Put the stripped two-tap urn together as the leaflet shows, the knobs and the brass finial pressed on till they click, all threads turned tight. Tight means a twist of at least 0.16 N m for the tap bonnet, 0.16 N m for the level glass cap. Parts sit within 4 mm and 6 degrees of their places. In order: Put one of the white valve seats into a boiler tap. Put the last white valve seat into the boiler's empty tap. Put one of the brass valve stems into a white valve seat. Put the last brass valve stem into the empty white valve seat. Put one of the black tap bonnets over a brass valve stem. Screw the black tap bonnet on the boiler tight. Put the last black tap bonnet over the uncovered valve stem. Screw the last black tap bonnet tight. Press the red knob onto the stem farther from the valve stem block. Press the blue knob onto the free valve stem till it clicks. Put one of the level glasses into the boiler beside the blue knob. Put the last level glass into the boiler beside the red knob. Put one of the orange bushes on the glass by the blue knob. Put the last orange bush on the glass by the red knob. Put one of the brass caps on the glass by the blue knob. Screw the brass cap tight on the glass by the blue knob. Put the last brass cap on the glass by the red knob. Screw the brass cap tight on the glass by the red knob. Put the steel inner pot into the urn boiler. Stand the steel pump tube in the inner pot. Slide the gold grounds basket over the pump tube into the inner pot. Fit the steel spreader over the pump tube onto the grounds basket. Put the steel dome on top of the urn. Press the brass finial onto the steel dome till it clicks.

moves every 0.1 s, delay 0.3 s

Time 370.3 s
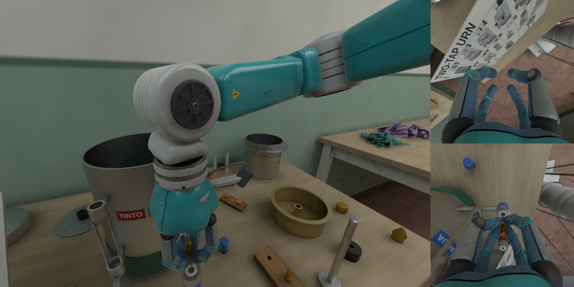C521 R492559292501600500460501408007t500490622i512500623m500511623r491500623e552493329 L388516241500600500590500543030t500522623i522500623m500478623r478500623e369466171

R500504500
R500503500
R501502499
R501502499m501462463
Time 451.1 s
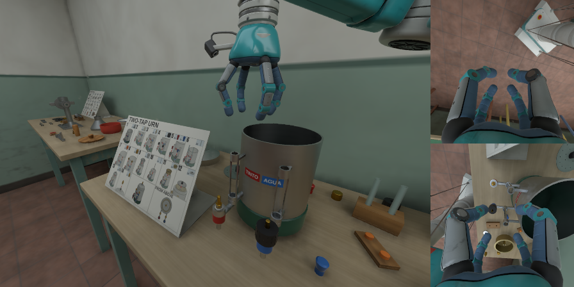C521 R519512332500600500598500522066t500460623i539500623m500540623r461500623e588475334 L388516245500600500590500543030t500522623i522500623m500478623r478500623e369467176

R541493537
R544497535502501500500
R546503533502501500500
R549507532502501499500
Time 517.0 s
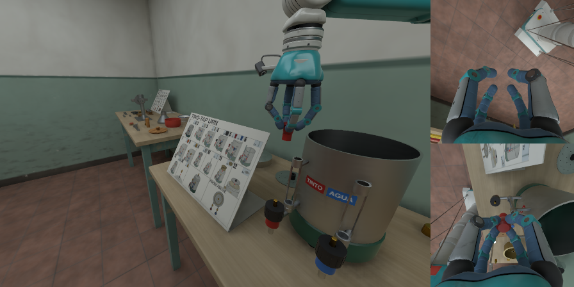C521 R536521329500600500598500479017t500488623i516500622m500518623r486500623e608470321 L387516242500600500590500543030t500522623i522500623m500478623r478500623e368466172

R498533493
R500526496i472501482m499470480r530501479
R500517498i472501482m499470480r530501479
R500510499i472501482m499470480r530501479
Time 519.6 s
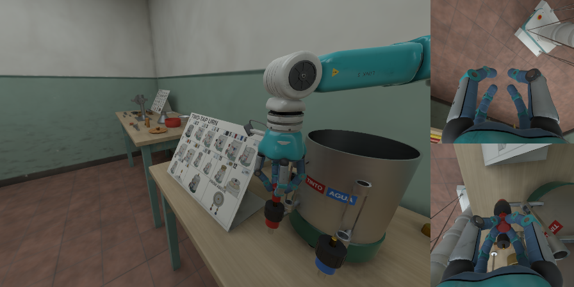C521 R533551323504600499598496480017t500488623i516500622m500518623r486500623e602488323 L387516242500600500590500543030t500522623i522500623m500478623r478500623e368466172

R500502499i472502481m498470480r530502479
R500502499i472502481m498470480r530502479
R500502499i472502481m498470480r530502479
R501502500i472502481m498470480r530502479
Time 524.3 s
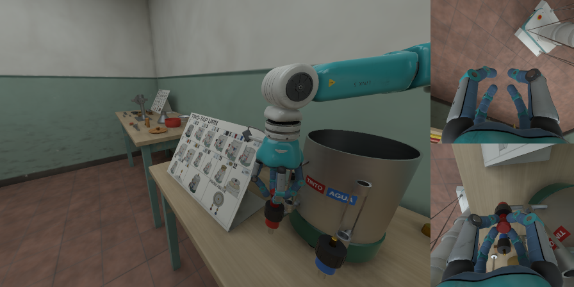C521 R532555323503600500598497480026t500483623i520500622m500522622r482500623e602490323 L387516242500600500590500543030t500522623i522500623m500478623r478500623e368466172

Rm500498500
hold
hold
R501498499
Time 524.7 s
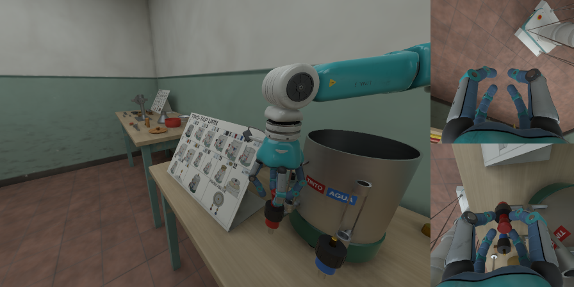C521 R532555323503600500598497480036t500476623i524500623m500525623r476500623e602490323 L387516242500600500590500543030t500522623i522500623m500478623r478500623e368466172

R502495499
R501484500
R500471500500499500500
R500459499500498501500
R501452499500498501500
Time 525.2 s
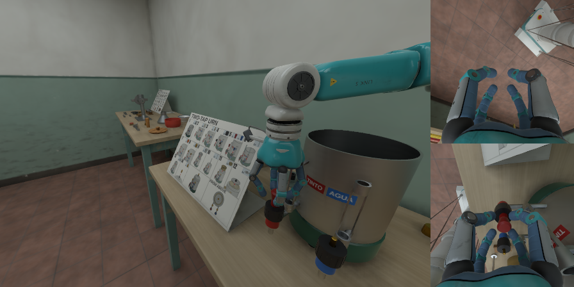C521 R533554322503600500598497480035t500476623i524500623m500524623r476500623e602490323 L387516242500600500590500543030t500522623i522500623m500478623r478500623e368466172

R501452500500498501500
R501455500500498502500
R500463499
R500472499500499500500
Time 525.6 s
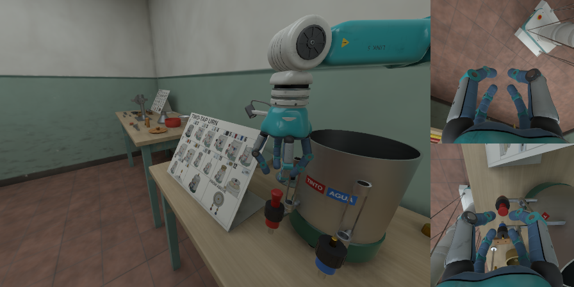C521 R533538323502600500598498482035t500476623i524500623m500524623r476500623e603481324 L387516242500600500590500543030t500522623i522500623m500478623r478500623e368466172

R500481500499499500500
R501488500
hold
hold
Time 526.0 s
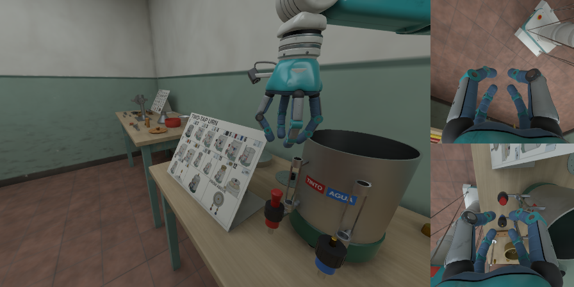C521 R532522323500600500599500484035t500476623i524500623m500524623r476500623e604473323 L387516242500600500590500543030t500522623i522500623m500478623r478500623e368466172

R500499500
hold
B500500499
B500500492
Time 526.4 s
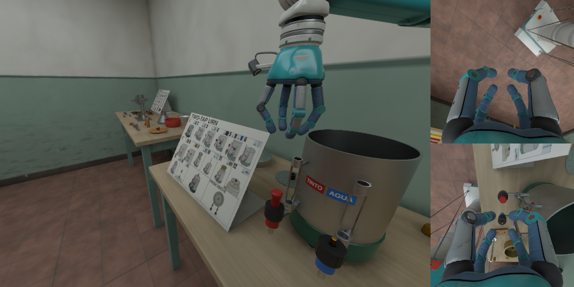C521 R533519323500600499599500485035t500476623i524500623m500524623r476500623e604472323 L387516242500600500590500543030t500522623i522500623m500478623r478500623e368466172

B500500478
R501499499 L501499500 B500500462
R502499499 B500499450
B500498440
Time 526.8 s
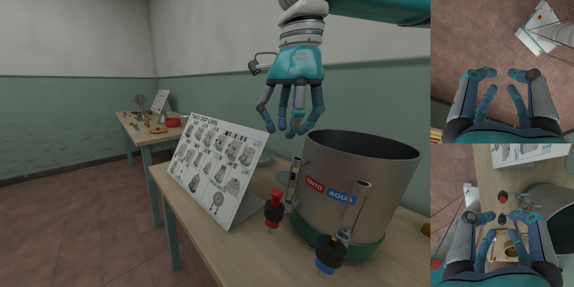C521 R534519322500600499599499484035t500476623i524500623m500524623r476500623e607472321 L388516243500600500591500542030t500522623i522500623m500478623r478500623e367466176

L500499501 B500496433
R501499499 B500495430
B500492432
B500490435
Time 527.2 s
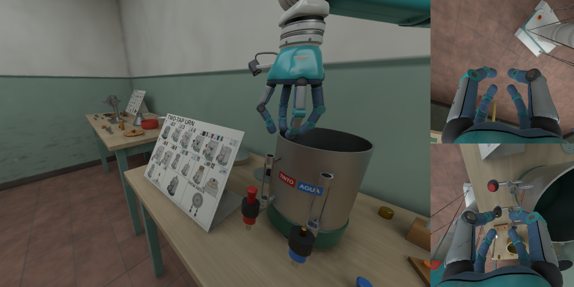C521 R536519321500600499598499482035t500476623i524500623m500524623r476500623e608472319 L389516244500600500591500541030t500522623i522500623m500478623r478500623e367466175

B500488443
B501486454
B501485465
R500499500 B502483480
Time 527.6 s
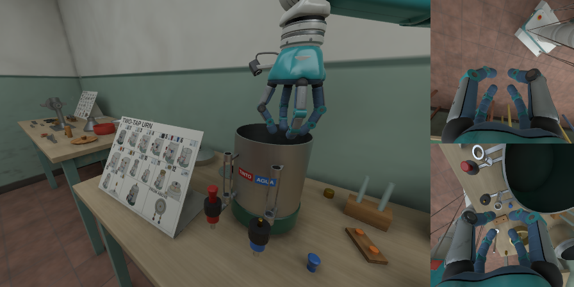C521 R536519320500600499598500481035t500476623i524500623m500524623r476500623e608472318 L388516244500600500592500540030t500522623i522500623m500478623r478500623e366466176

hold
L501498498
R500498499
hold
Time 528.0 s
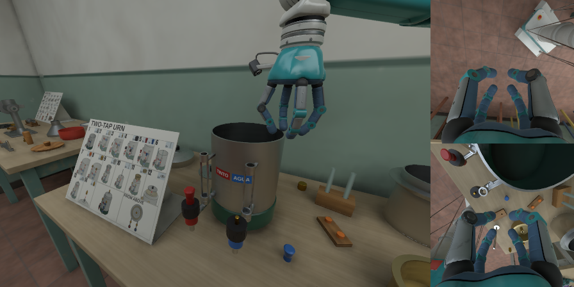C521 R533521322500600499599500483035t500476623i524500623m500524623r476500623e604474320 L386518244500600500591500542030t500522623i522500623m500478623r478500623e365468175

R499499500
hold
L500499499
hold
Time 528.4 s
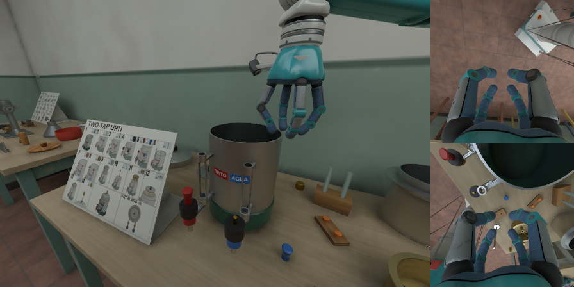C521 R532521322500600499599499484035t500476623i524500623m500524623r476500623e603474321 L386517243500600500591500542030t500522623i522500623m500478623r478500623e365468174

hold
hold
R502502497500499500500t500491500i508500500m500508500r492500500 B500500500
R503507494500497500500
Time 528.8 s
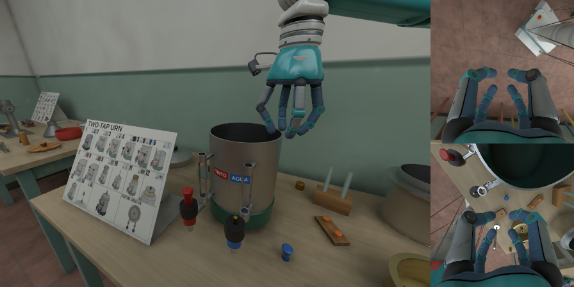C521 R532521322500600499599499484035t500476623i524500623m500524623r476500623e603474322 L386517243500600500591500542030t500522623i522500623m500478623r478500623e365467174

R506515490500493500500i507500500
R507524489500489500500t500498500
R508532490500481500500
R509536489500473501500
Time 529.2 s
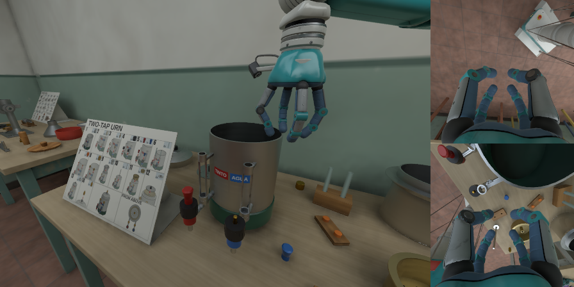C521 R532523321501600499599499486046t500470623i529500623m500529623r471500623e604474321 L386517243500600500591500542030t500522623i522500623m500478623r478500623e365467173

R509538490500465501500
R509540492501458501500
R508540495501454501500
R507539497500454501500
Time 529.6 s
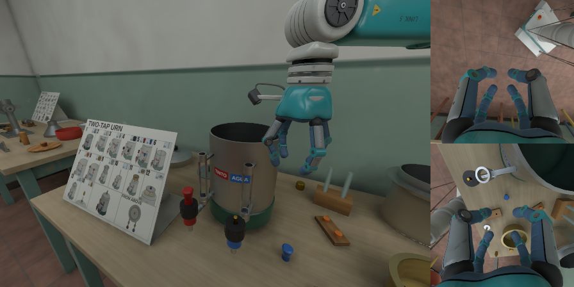C521 R536537316501600499599500514052t500467623i532500623m500532623r468500623e607480319 L386518243500600500591500542030t500522623i522500623m500478623r478500623e365467173

R507539499500457501500
R506539501501462501500e500512498
R505537503501471500500e499513499
R504535504500478500500 L500499500
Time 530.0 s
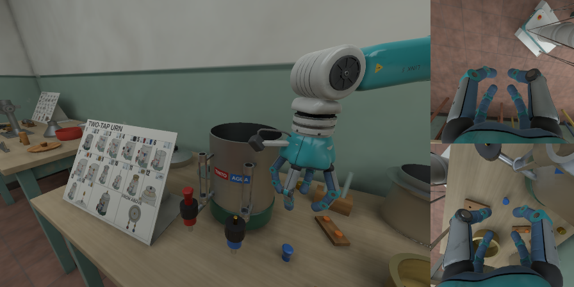C521 R539557314500600499562500578052t500467623i532500623m500532623r468500623e610490316 L386517243500600500591500542030t500522623i522500623m500478623r478500623e365467174

R504530504500485500500
R503523504501491500500
R501516502500496500500
R500509500500499501500
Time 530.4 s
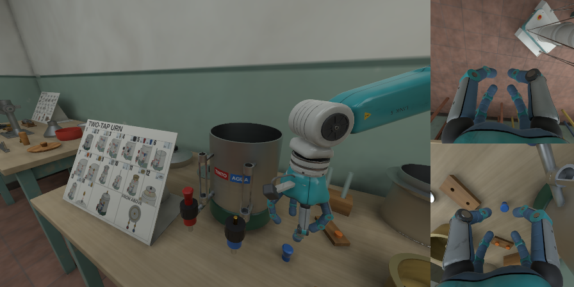C521 R541572315500600500528500596052t500467623i532500623m500532623r468500623e609494316 L386518243500600500591500542030t500522623i522500623m500478623r478500623e365468174

R500503500
hold
R500499499
hold
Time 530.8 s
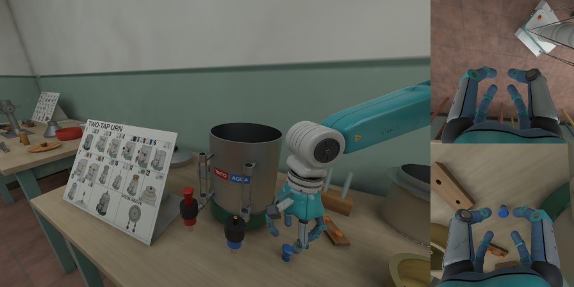C521 R542580316500600500519500598052t500467623i532500623m500532623r468500623e608499315 L386518243500600500591500542030t500522623i522500623m500478623r478500623e365468174

hold
hold
R501502500t500504500i495500500m500495500r505500500
R501507501
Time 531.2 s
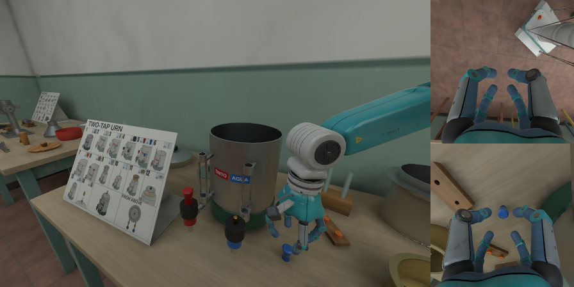C521 R542581316500600500520500598052t500467623i532500623m500532623r468500623e608499315 L386518243500600500591500542030t500522623i522500623m500478623r478500623e365468174

R500513501t500504500i495500500m500495500r505500500
R500517501t500504500i495500500m500494500r505500500
R501517500t500504500i495500500m500495500r505500500
R500515500t500504500i495500500m500494500r505500500
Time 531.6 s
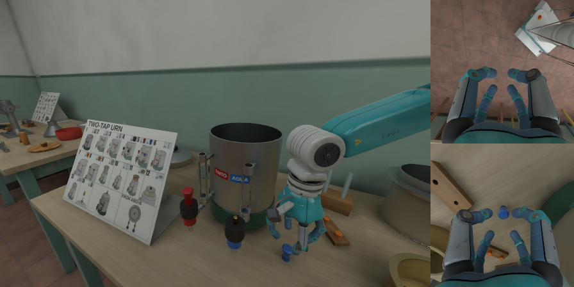C521 R542583316500600500520500598046t500470623i529500623m500529623r471500623e608500315 L386518243500600500591500542030t500522623i522500623m500478623r478500623e365468174

R500510500t500504500i495500500m500494500r505500500
R500505500t500504500i495500500m500494500r505500500
Rt500504500i495500500m500494500r505500500
Rt500504500i495500500m500494500r505500500
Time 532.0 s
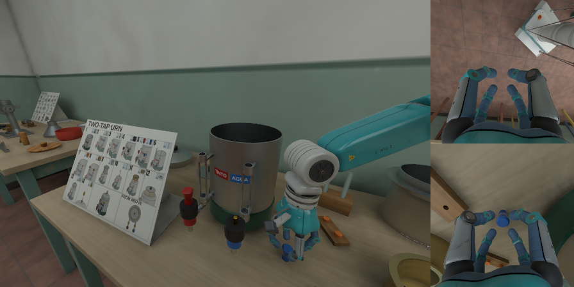C521 R542590317500600500520500598035t500475623i524500623m500523623r476500623e607504314 L386518243500600500591500542030t500522623i522500623m500478623r478500623e365468174

Rt500504500i495500500m500494500r505500500
Rt500504501i495500500m500494500r505500500
Rt500505498i492500496m500491495r508500496
Rt500516491i476500485m500475483r524500485
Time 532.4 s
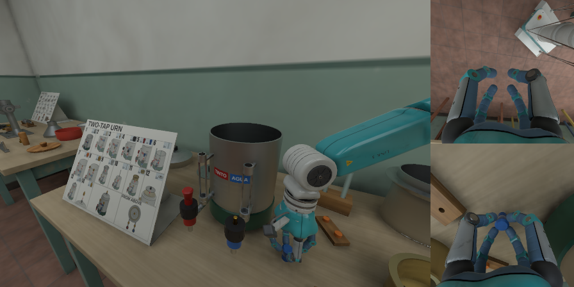C521 R542592317500600500520500598024t500480623i518500623m500517624r482500623e606505314 L386518243500600500591500542030t500522623i522500623m500478623r478500623e365468174

Rt500526482i464500471m500464469r536500471
Rt500528480i462500467m500462466r538500467
Rt500527481i463500469m500463467r537500469
Rt500526481
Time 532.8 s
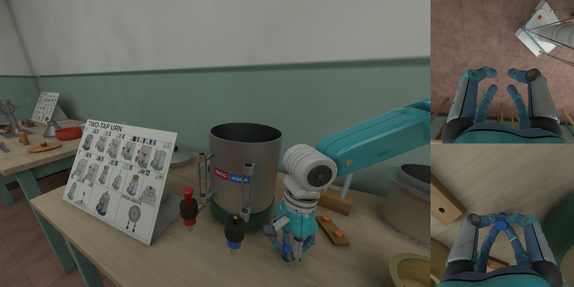C521 R542592317500600500520500598018t500482623i516500623m500514623r484500623e606505314 L386518243500600500591500542030t500522623i522500623m500478623r478500623e365468174

hold
R500494499
R501488499
R501479500500502499500
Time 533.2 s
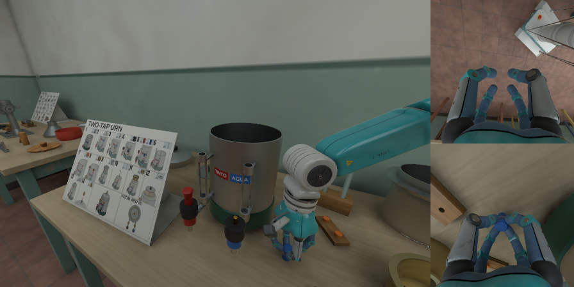C521 R542592317500600500520500598016t500484622i515500622m500513622r485500622e606505314 L386518243500600500591500542030t500522623i522500623m500478623r478500623e365468174

R501471499500504499500
R500460498500508500500
R499452497500512500500
R496447496500517500500
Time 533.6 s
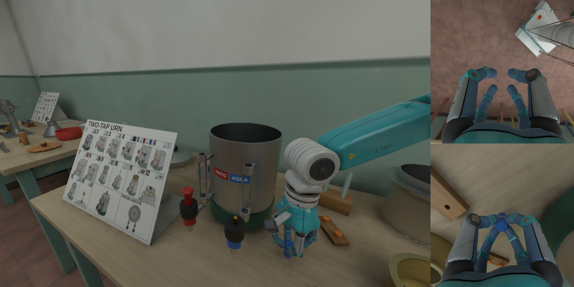C521 R542587317500600500521500598016t500484622i515500622m500513622r485500622e607503315 L386518243500600500591500542030t500522623i522500623m500478623r478500623e365468174

R492446496499522500500
R489448495499526499500
R486452495500528499500
R483458495500527500500
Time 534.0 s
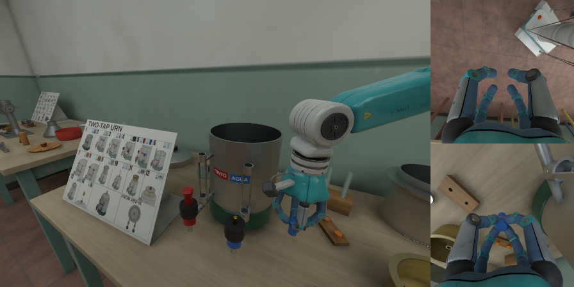C521 R541567316500600500538500592016t500484622i515500622m500513622r485500622e610492316 L386518243500600500591500542030t500522623i522500623m500478623r478500623e365468174

R480463494500525500500e480493513
R477470493500522500500e474496515
R475477493499519499500 L500499499
R473484494499516499500
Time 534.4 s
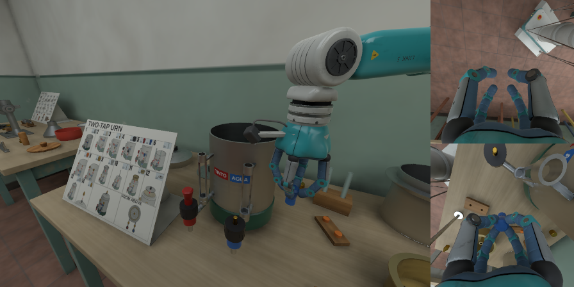C521 R535546314500600500572500570016t500484622i515500622m500513622r485500622e606486319 L386518243500600500591500542030t500522623i522500623m500478623r478500623e365468174

R472490494500514500500
R472498494500511500500
R473506494500509500500
R476513495501508500500
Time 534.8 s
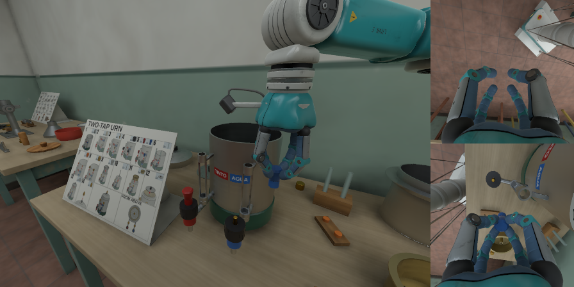C521 R524536311501600500589499545016t500484622i515500622m500513622r485500622e594486326 L386518243500600500591500542030t500522623i522500623m500478623r478500623e365468174

R480518496501507500500
R486521497500505501500
R492521497500504501500
R497516498500503500500
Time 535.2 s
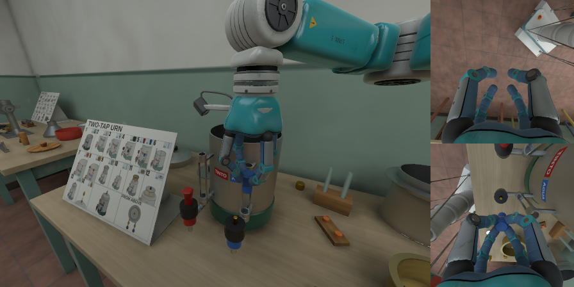C521 R512539309501600500595499531016t500484622i515500622m500513622r485500622e580491330 L386518243500600500591500542030t500522623i522500623m500478623r478500623e365468174

R499510499
R500504500
hold
hold
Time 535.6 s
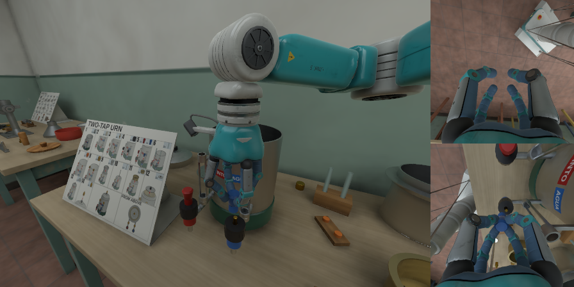C521 R507548308501600500597499525016t500484622i515500622m500513622r485500622e576497329 L386518243500600500591500542030t500522623i522500623m500478623r478500623e365468173

hold
hold
R501500500
R503501501
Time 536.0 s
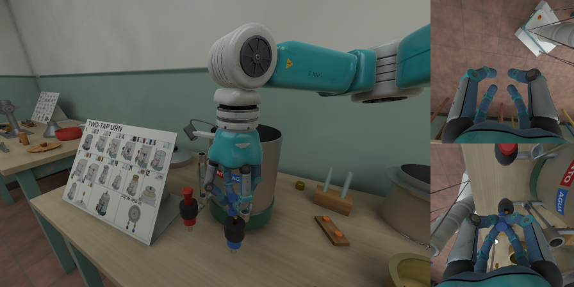C521 R507549308501600500597499525016t500484622i515500622m500513622r485500622e576498329 L386518243500600500591500542030t500522623i522500623m500478623r478500623e365468174

R503502502
R503503503
R503503503
R503502502
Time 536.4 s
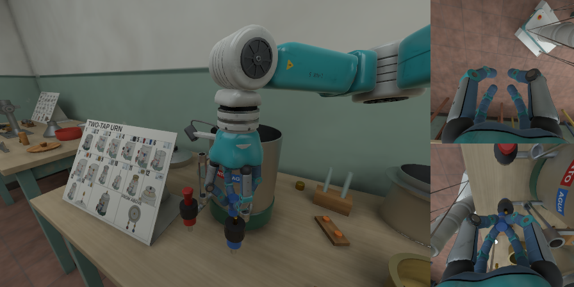C521 R508549309501600500597499525016t500484622i515500622m500513622r485500622e577498329 L386518243500600500591500542030t500522623i522500623m500478623r478500623e365468174

R502503501
R501504500
R500504500
R500503499
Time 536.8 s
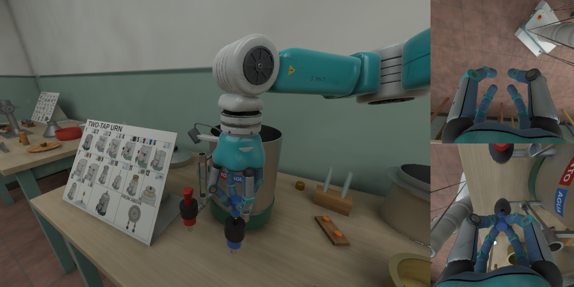C521 R509551310501600500597499525016t500484622i515500622m500513622r485500622e578499328 L386518243500600500591500542030t500522623i522500623m500478623r478500623e365468173

R500502499
R500501499
R500502500
R501502500
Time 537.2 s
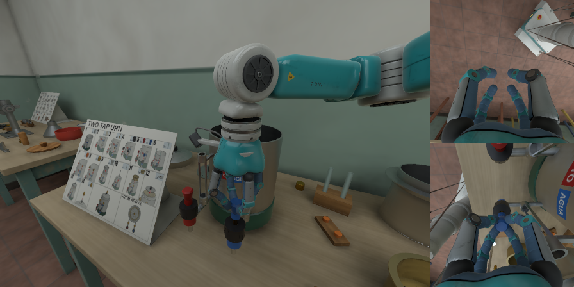C521 R509553310501600500597499525016t500484622i515500622m500513622r485500622e579500328 L386518243500600500591500542030t500522623i522500623m500478623r478500623e365468174

R501502499
R501502499
R500502499
R500502499
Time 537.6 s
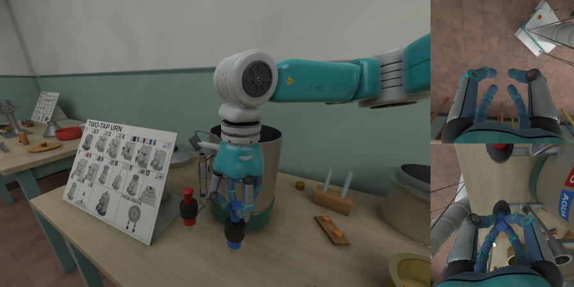C521 R509555310501600500597499525016t500484622i515500622m500513622r485500622e579500328 L386518243500600500591500542030t500522623i522500623m500478623r478500623e365468174

R500502500
R500502500
hold
R501499500
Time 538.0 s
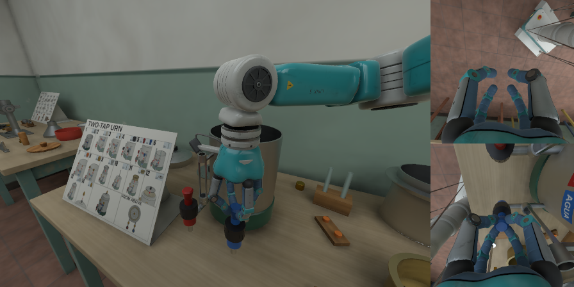C521 R509556310501600500597499525016t500484622i515500622m500513622r485500622e579501328 L386518243500600500591500542030t500522623i522500623m500478623r478500623e365468174

R501499500
hold
R500499499
hold
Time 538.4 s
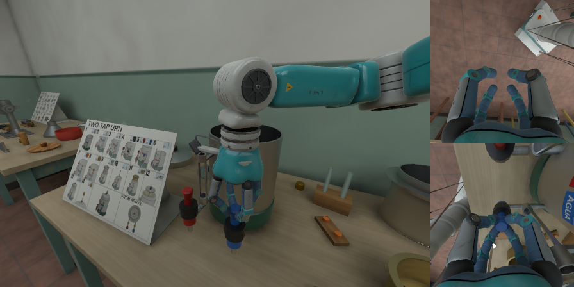C521 R509557310501600500597499525016t500484622i515500622m500513622r485500622e579501328 L386518243500600500591500542030t500522623i522500623m500478623r478500623e365468174

hold
hold
R501502499
R501504499
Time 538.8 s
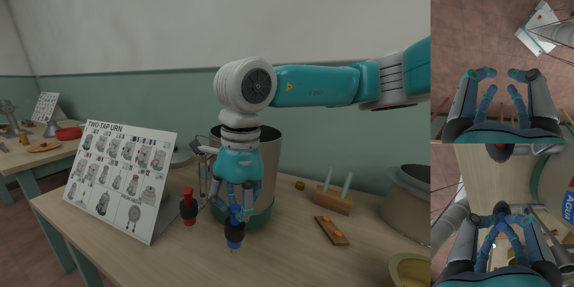C521 R509557310501600500597499525016t500484622i515500622m500513622r485500622e579501328 L386518243500600500591500542030t500522623i522500623m500478623r478500623e365468174

R501505499
R501506500
hold
R501506499
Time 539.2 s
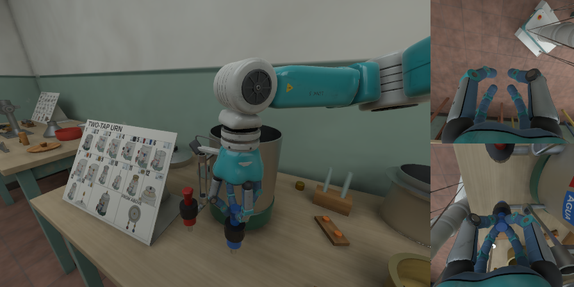C521 R509557310501600500597499525016t500484622i515500622m500513622r485500622e579502328 L386518243500600500591500542030t500522623i522500623m500478623r478500623e365468174

R501506499
hold
hold
R500499500500500500500
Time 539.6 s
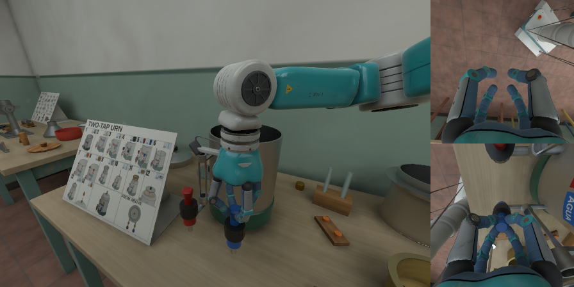C521 R509557311500600500597500525016t500484621i515500622m500513622r485500622e579502328 L386518243500600500591500542030t500522623i522500623m500478623r478500623e365468174

hold
hold
hold
R500499499
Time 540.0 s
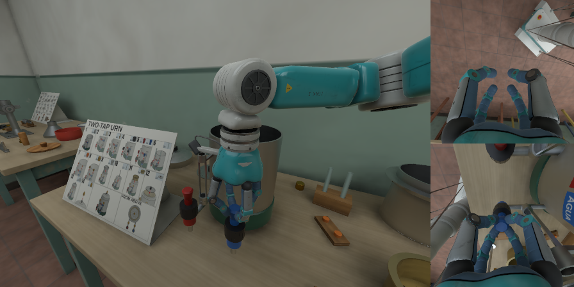C521 R509557311501600500597499525016t500484621i515500622m500513622r485500622e578502328 L386518243500600500591500542030t500522623i522500623m500478623r478500623e365468174

hold
R500499500
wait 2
Rt500516491i477500486m500477485r523500486
Rt500502499i497500499m500497499r503500499
Rt500499500i501500500m500501500r499500500
Rt500498500i502500500m500502500r498500500
Rt500497500i503500500m500503500r497500500
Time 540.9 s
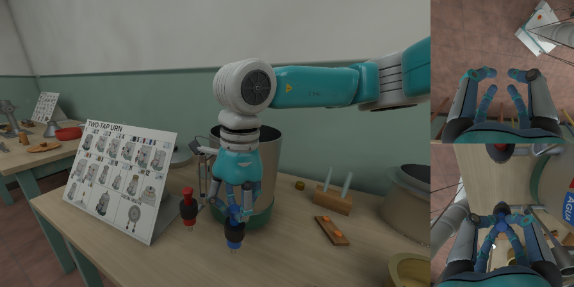C521 R509557310500600500597499525018t500483622i516500622m500514623r484500622e578502328 L386518243500600500591500542030t500522623i522500623m500478623r478500623e365468174

Rt500497500i503500500m500503500r497500500
hold
Ri504500500m500506500r496500500
Rt500499500i504500500r496500500
Rt500498501m500505500
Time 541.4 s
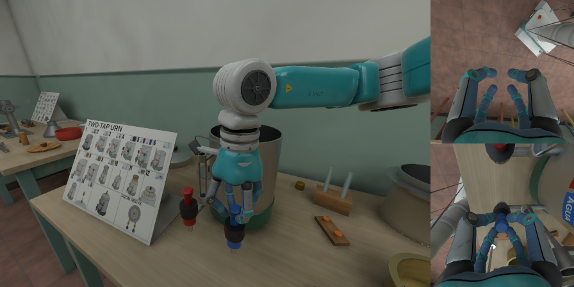C521 R509557311500600500597499525026t500479622i519500623m500518623r481500623e578502327 L386518243500600500591500542030t500522623i522500623m500478623r478500623e365468173

hold
hold
R501498499t500496500i504500500m500504500r496500500
R502495499t500496500
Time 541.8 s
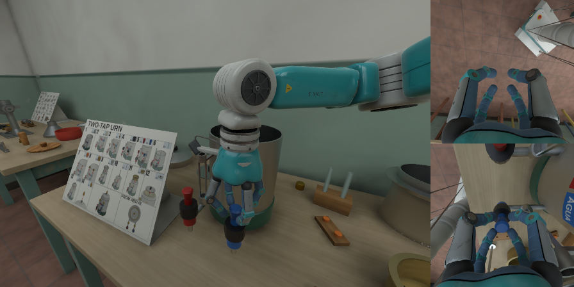C521 R509557310500600500597500525033t500477623i523500623m500523623r477500623e578502327 L386518243500600500591500542030t500522623i522500623m500478623r478500623e365468174

R502485499
R501473500
R502462500
R504455500499501500500
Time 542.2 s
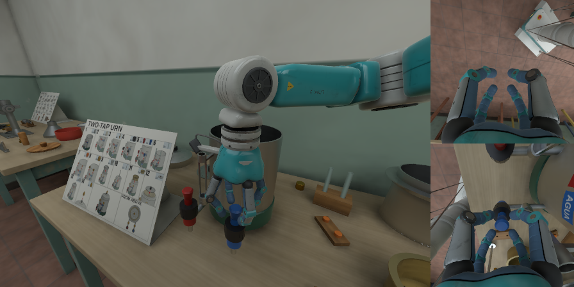C521 R509556310500600500597500525040t500473623i526500623m500526623r474500623e579501328 L386518243500600500591500542030t500522623i522500623m500478623r478500623e365468174

R508455500
R513459502500501499500
R519466504
R525473507500501500500
